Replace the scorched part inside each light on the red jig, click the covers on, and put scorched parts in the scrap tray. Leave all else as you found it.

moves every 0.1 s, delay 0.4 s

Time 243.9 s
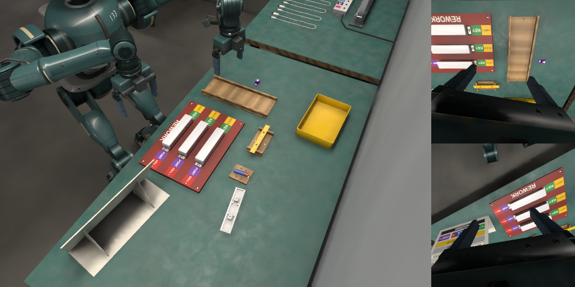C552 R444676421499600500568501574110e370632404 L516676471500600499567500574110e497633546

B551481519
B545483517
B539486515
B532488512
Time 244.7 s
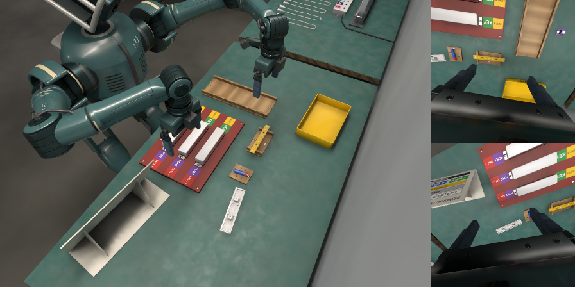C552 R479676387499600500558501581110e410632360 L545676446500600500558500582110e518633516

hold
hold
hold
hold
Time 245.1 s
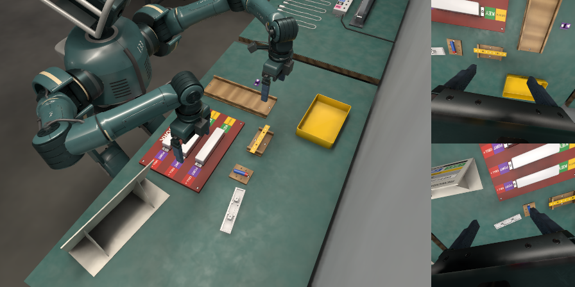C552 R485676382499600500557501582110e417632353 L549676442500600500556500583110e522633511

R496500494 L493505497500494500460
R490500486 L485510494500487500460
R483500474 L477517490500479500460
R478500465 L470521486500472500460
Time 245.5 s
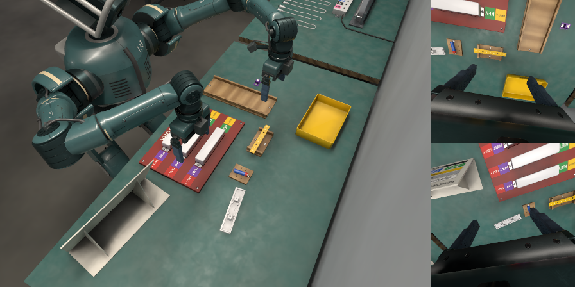C552 R485676383499600500557501582110e417632353 L549676442500600500556500583110e522633512

R473500459 L466524485500469500460
R472500457e464507487 L464525485500468500467e499497491
R473500458e466506490 L465525485500467500500
R475500462 L465524485500467500500
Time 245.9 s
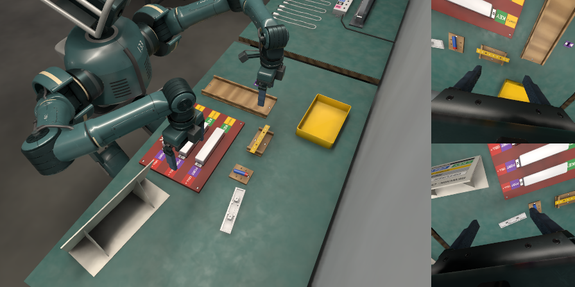C552 R481676377499600500557501582110e412633350 L543680440500600500540500591090e522633512

R481500471 L465525485500468501500
R488500481 L465525484500468501500
R494500491 L466524485500467500500
R498500497 L466524485500468500500e495496477
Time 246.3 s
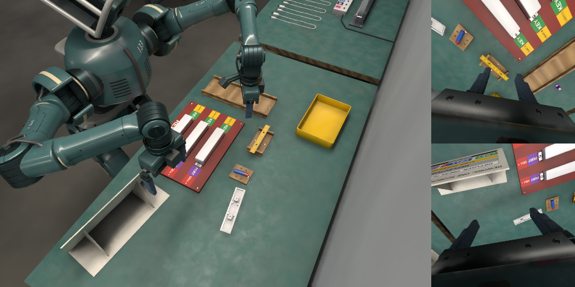C552 R469676359499600500557500582110e397637344 L528691433501600500494500600054e522632508

L466524485499468500500
L467523486499469500500
L473518489500475500500
L482513492500483500500
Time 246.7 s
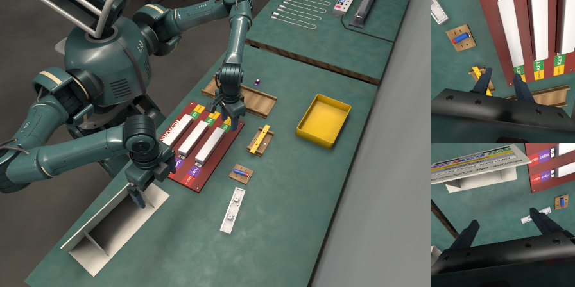C552 R463676350499600500557500582110e391639342 L513702426500600501448500586048e521632499

L491506496500491500500
L497502499
hold
hold
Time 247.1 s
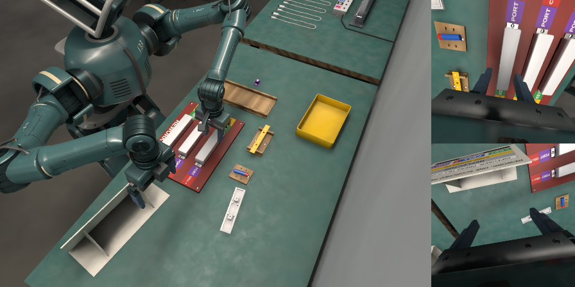C552 R463676350499600500557501582110e391639342 L498712420500600501415500553048e518631488

L501505500
L500511500
L500517500
L500521500499500500500
L500519500
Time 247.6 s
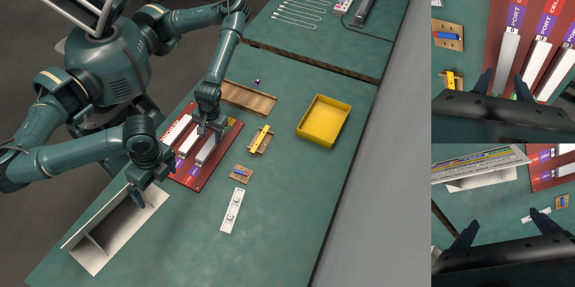C552 R463676350499600500557501582110e391639342 L497713420500600501413500549048e517632486

L499512500
L500506500
L500502500
hold
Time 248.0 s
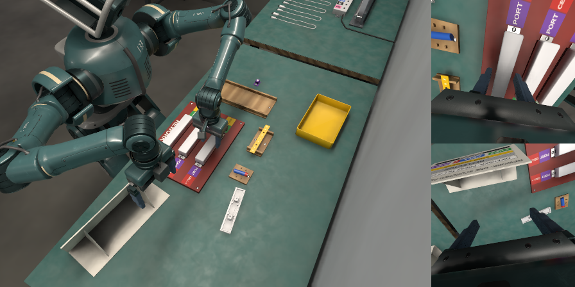C552 R463676350499600500557501582110e391639342 L497720420500600500413500549048e518635485

hold
L500500500500500500475
hold
hold
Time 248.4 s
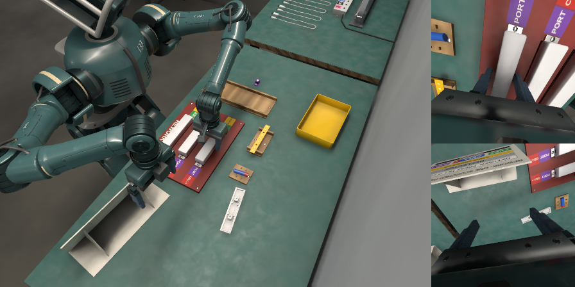C552 R463676350499600500557501582110e391639342 L497724420500600500413500549048e519637484

hold
hold
hold
L501497500e498495500
L501491500
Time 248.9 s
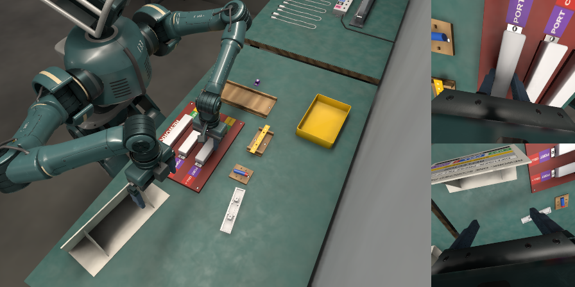C552 R463676350499600500557501582110e391639342 L496724420500600500413500549034e519637484

L501484500
L502478502
L508481509
L517486520
L525492529
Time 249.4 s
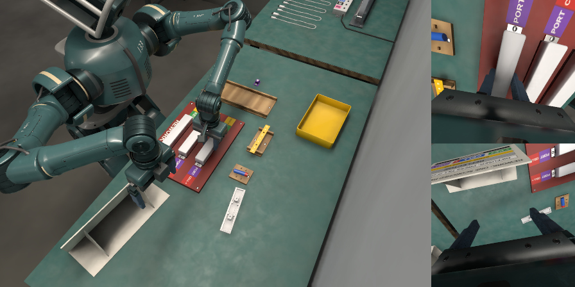C552 R463676350499600500557501582110e391639342 L496724420500600500413500549033e518635484

L531496535
L534499539e506502544
L535500540e503502544
L534500539
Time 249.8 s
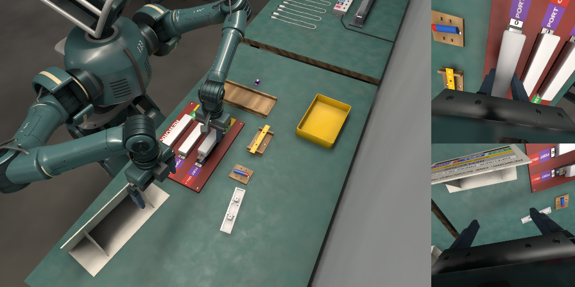C552 R463676350499600500557501582110e391639342 L500714424500600499413501549033e519632491

L535500539
L535500539
L534500539e498519540
L535500539e496520539
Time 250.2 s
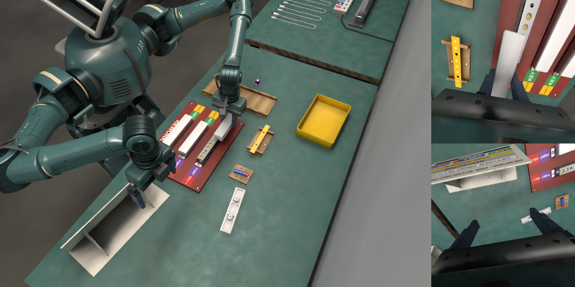C552 R463676350499600500557501582110e391639342 L515714440500600499413500549033e522633510

L534502539e493514533
L533504537e493514528
L530507534e494517524
L522514525e497515514
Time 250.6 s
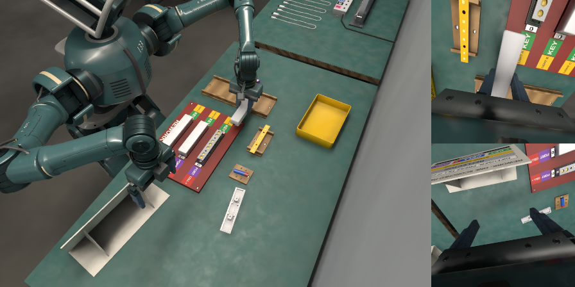C552 R463676350499600500557500582110e391639342 L530713457500600499413500549033e522639529

L512520513
L504520504
L501515501500500500500
L500509500
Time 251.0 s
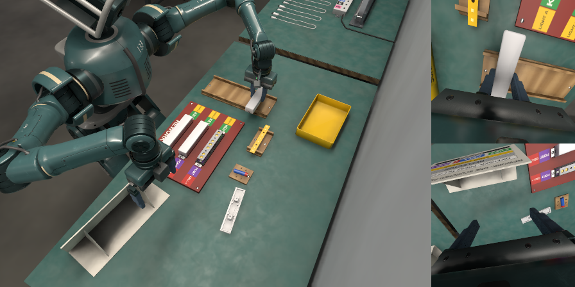C552 R463676350499600500557501582110e391639342 L544715473500600499413500549033e519646542

hold
hold
hold
L500500500
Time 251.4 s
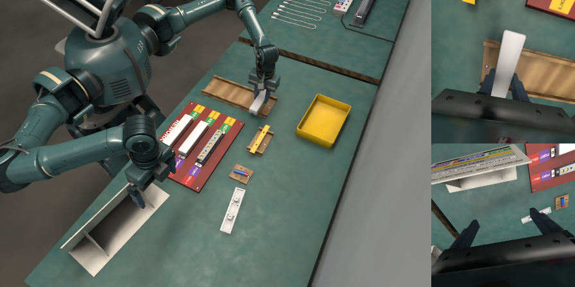C552 R463676350499600500557501582110e391639342 L547723477500600500413500549033e519649544

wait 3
L500500500500500500510
L500500500500500500507
hold
hold
L500498500
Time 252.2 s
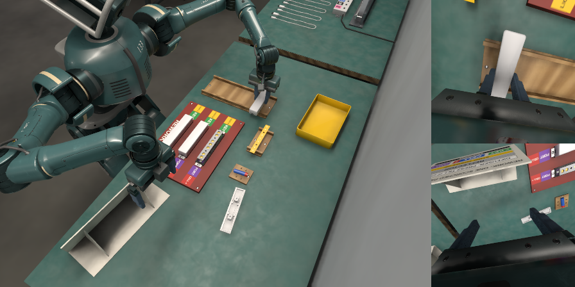C552 R463676350499600500557501582110e391639342 L548724477500600500413500549033e519650544

L499491500
L497484497
L493480492
L486481484
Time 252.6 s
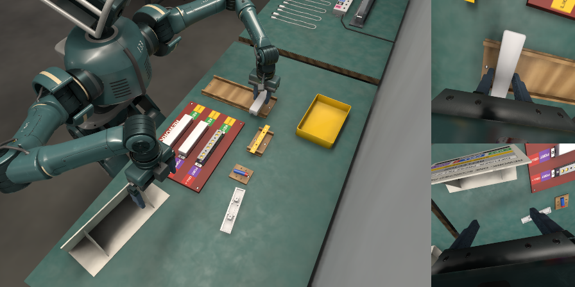C552 R463676350499600500557501582110e391639342 L548724477500600500413500549040e519649544

L477486474
L469492465
L466497462e509488469
L466500461e508487465
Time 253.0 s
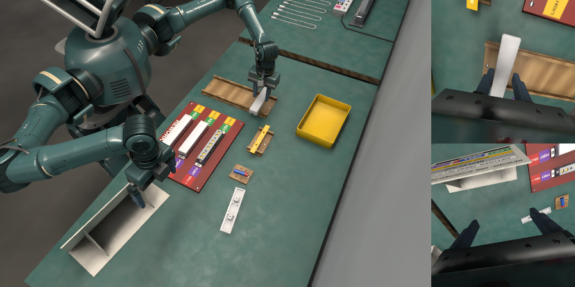C552 R463676350499600500557501582110e391639342 L546718475500600500413500549040e519648544

L465500461e507489463
L465500461e506492461
L465500461e504493459
L465500461e502495457
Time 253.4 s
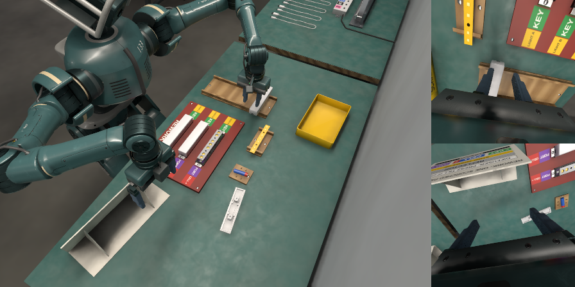C552 R463676350499600500557501582110e391639342 L536714464500600500413500549040e522644534

L466500461e499495456
L466501461e496495455
L466503462e494498454
L470507465e493502458
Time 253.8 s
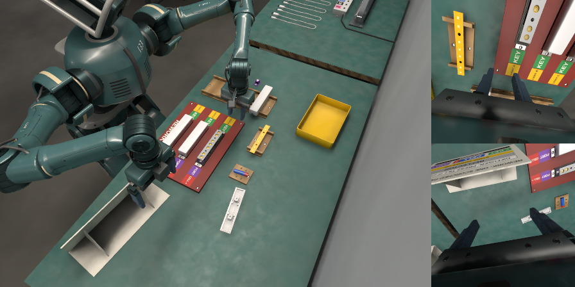C552 R463676350499600500557501582110e391639342 L519713445500600500413500549040e524639517

L477515474e494506466
L485519484
L493518493
L499514498
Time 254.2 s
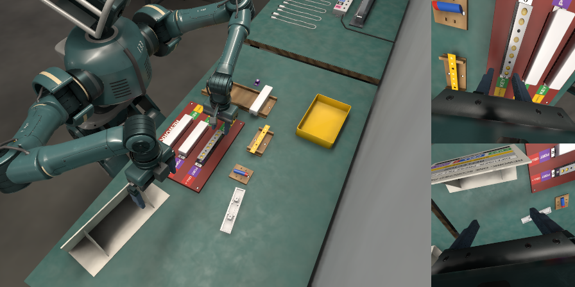C552 R463676350499600500557501582110e391639342 L504714428500600500413500549040e523637497

hold
L500501500
hold
hold
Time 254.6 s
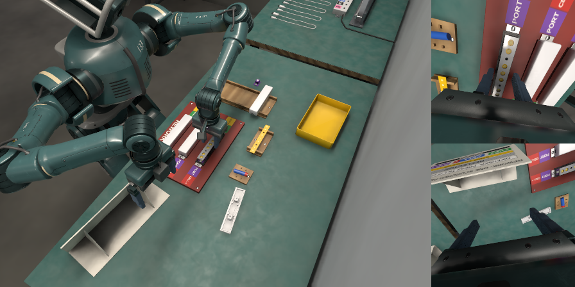C552 R463676350499600500557501582110e391639342 L496721420500600500413500549040e521641486

L500500500500501500478
hold
hold
hold
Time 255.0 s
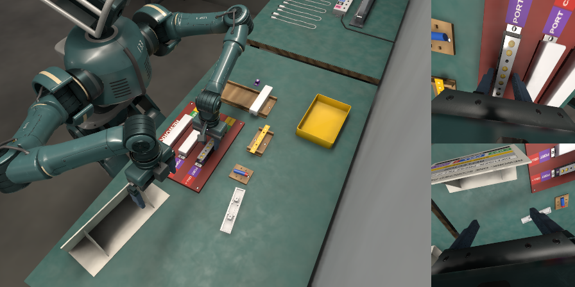C552 R463676350499600500557501582110e391639342 L496723420500600500413500549040e521642485

hold
hold
L500499500500500500494
L500498500
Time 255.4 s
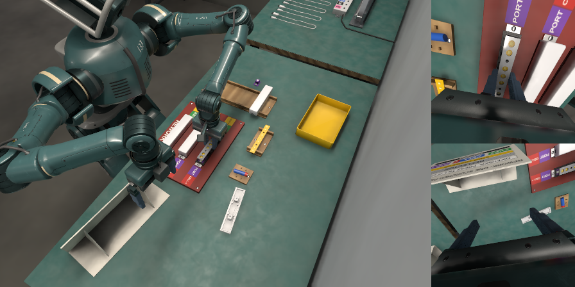C552 R463676350499600500557501582110e391639342 L496723420500600500413500550024e521642486

L501497500
L501497501
L501497502
L501498503
L502499504
L503499505
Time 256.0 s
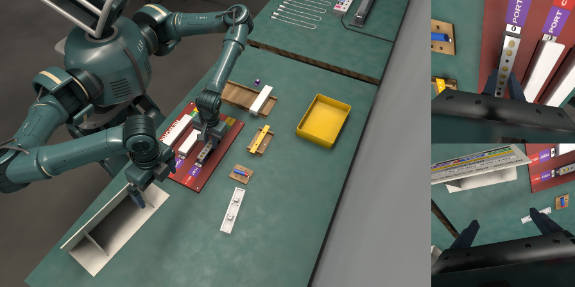C552 R463676350499600500557501582110e391639342 L497722420500600500413500550024e521641486

L504497504
L508494504
L516491503
L527490500
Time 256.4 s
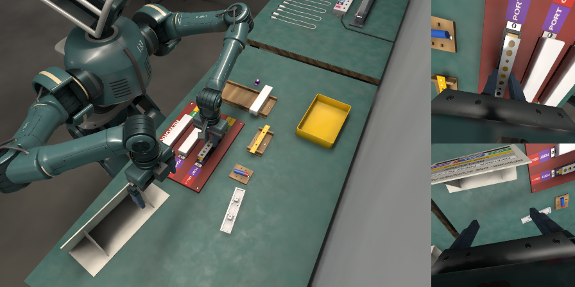C552 R463676350499600500557501582110e391639342 L497721421500600500413500550024e521641487

L529491499
L517495499
hold
hold
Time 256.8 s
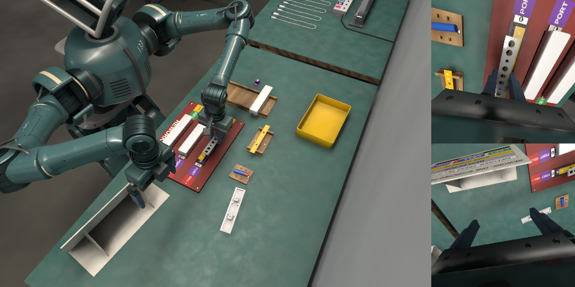C552 R463676350499600500557501582110e391639342 L502718423500600500413500550024e522640491

hold
L502496505
L505493513
L511493525
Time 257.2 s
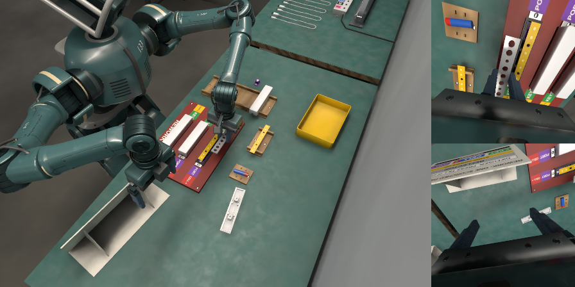C552 R463676350499600500557501582110e391639342 L509716422500600500413500550024e523640493

L515495536e503496537
L518497543e502497545
L519499546e500500547
L520500547
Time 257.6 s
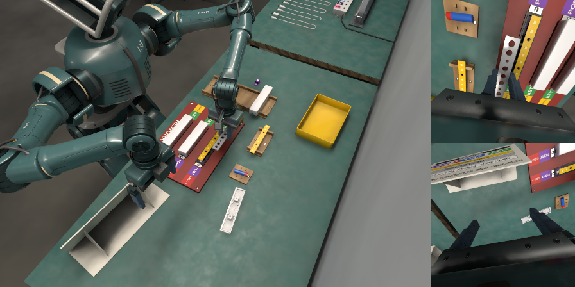C552 R463676350499600500557501582110e391639342 L510714426500600500413500550024e523640496

L520500547501499500500
L519500547
L519500547
L520502547
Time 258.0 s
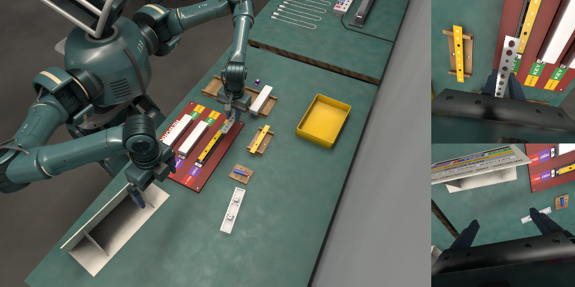C552 R463676350499600500557501582110e391639342 L518713445500600499413500550024e524639514

L520504546
L518509542e484514536
L515517537
L509523523
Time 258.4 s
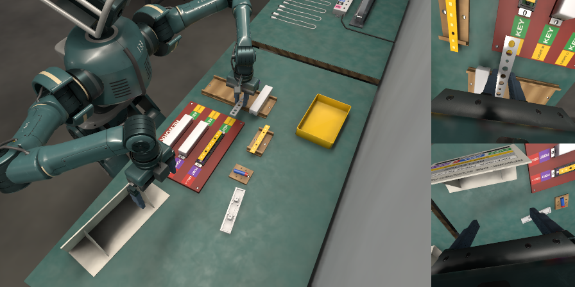C552 R463676350499600500557501582110e391639342 L527714465500600500413500549024e521643536

L504526511500500500500e498515506
L502520504
L501513501
hold
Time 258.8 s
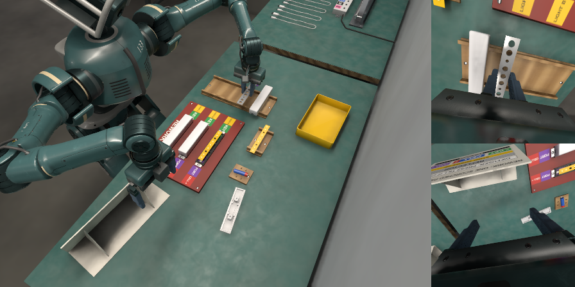C552 R463676350499600500557501582110e391639342 L534719483500600500413500549024e514650553

hold
hold
L500500500
hold
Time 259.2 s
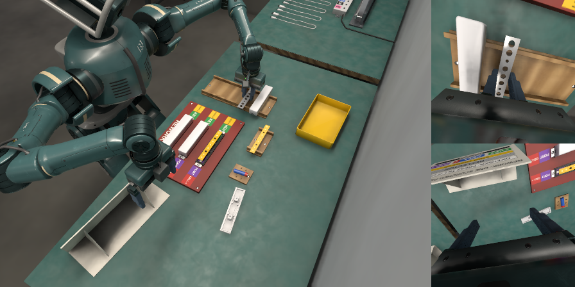C552 R463676350499600500557501582110e391639342 L535726484500600500413500549024e514654554

hold
hold
L500500500500500500510
L500500500500500500508
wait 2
L500497499
L500490499
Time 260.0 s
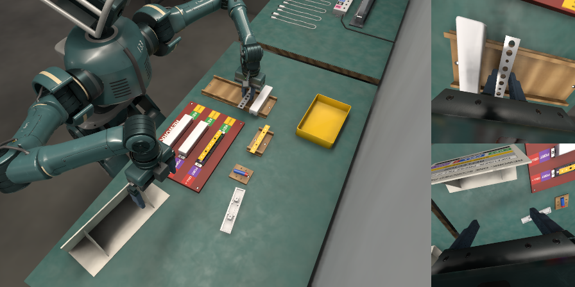C552 R463676350499600500557501582110e391639342 L535726484500600500413500549029e514654554

L497481495
L491473485
L484473474
L478481462
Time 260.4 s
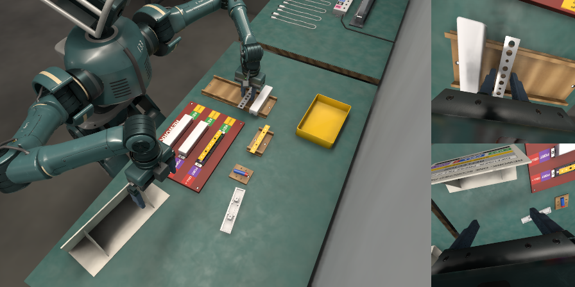C552 R463676350499600500557501582110e391639342 L535725484500600500413500549032e514654554

L473491454e518482459
L472498451e517481453
L471499452
L471500452
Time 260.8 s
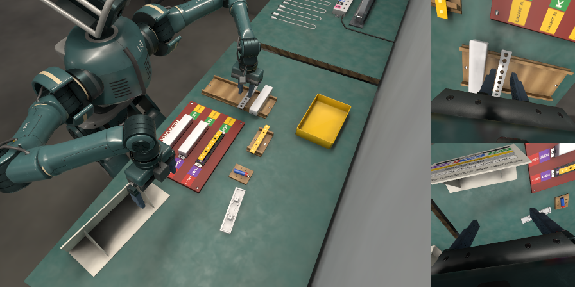C552 R463676350499600500557501582110e391639342 L531716478500600500413500549032e516651551

L471500451
L472500451
L472501451
L471503451e496496444
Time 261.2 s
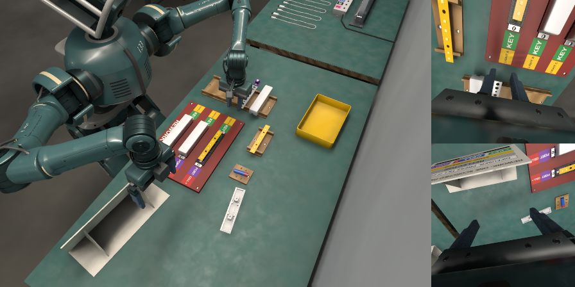C552 R463676350499600500557501582110e391639342 L517713455500600500413500549032e523643531

L473507455e493499448
L479514465e493505459
L486520477
L494520489
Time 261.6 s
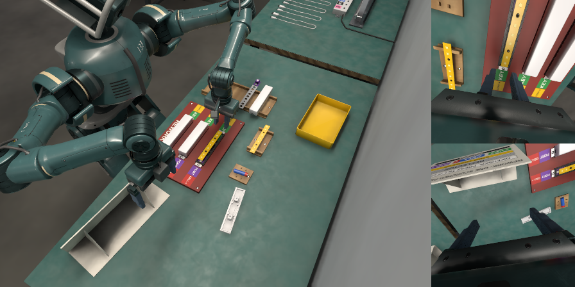C552 R463676350499600500557501582110e391639343 L505714433500600500413500549032e525641506

L499516497
hold
hold
L500500500
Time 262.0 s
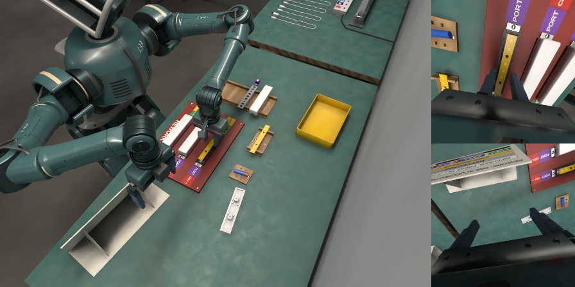C552 R463676350499600500557501582110e391639342 L496720420500600500413499549032e522643488

hold
L500500500500500500481
hold
hold
hold
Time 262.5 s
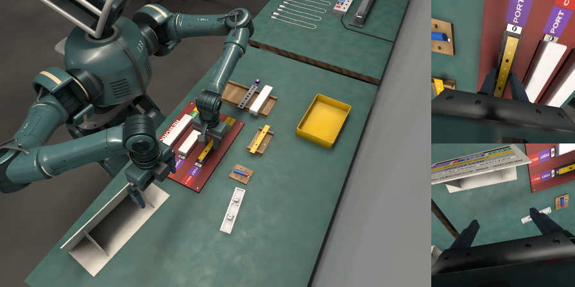C552 R463676350499600500557501582110e391639342 L496723420500600500413500549032e522645486

L500499500
L500495500500500500495
L501489502
L502484505
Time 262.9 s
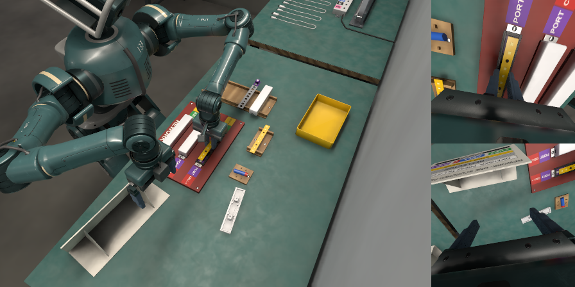C552 R463676350499600500557501582110e391639342 L496723420500600500413500549017e522645486

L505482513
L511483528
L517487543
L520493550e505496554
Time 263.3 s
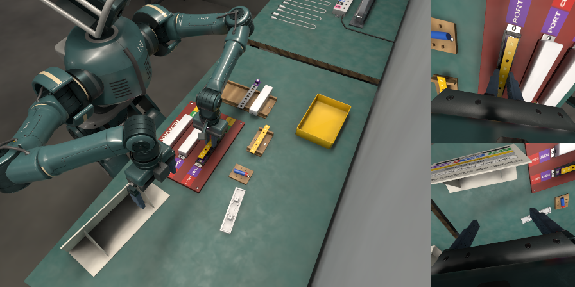C552 R463676350499600500557501582110e391639342 L497720420500600500413500549017e522644487

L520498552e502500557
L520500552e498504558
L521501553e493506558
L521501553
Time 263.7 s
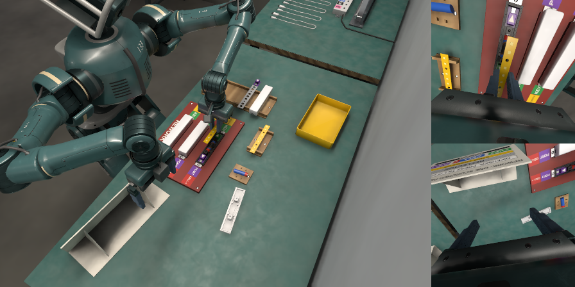C552 R463676350499600500557501582110e391639342 L502714434500600499413500549018e524641501

L521500552
L520500552
L520503551
L519509550
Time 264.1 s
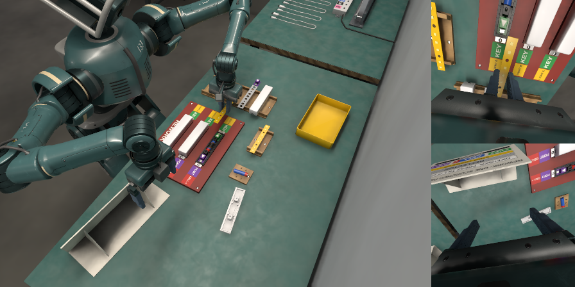C552 R463676350499600500557501582110e391639342 L511714457500600499413500549017e523642526

L517516542
L512525528
L506527514
L502521505
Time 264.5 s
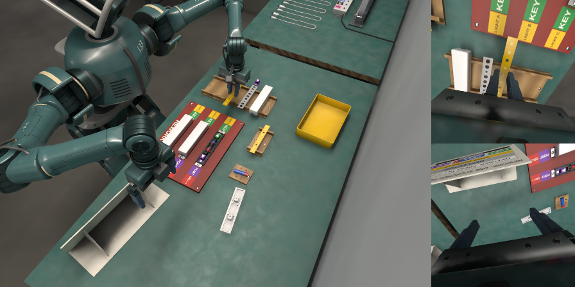C552 R463676350499600500557501582110e391639342 L519714477499600499413500549017e515650552

L501512500
L500505499
hold
hold
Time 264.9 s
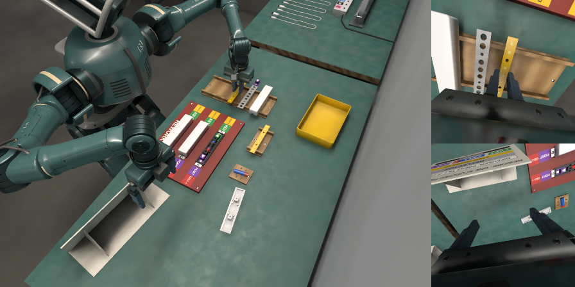C552 R463676350499600500557501582110e391639342 L524724490499600500413499549017e508657562

L500500500
hold
hold
hold
L500500500500500500510
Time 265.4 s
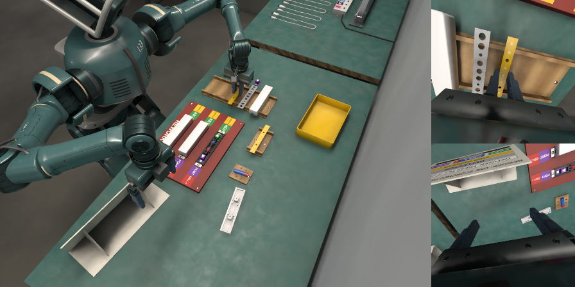C552 R463676350499600500557501582110e391639342 L524726490500600500413500549017e508658562

L500500500500500500506
hold
hold
L500499499
L500492499
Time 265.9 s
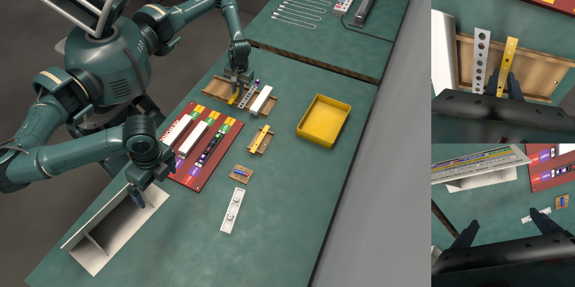C552 R463676350499600500557501582110e391639342 L524726490500600500413500549024e508658562

L499484496
L495476487
L490473475
L485480462
L481489453e526477457
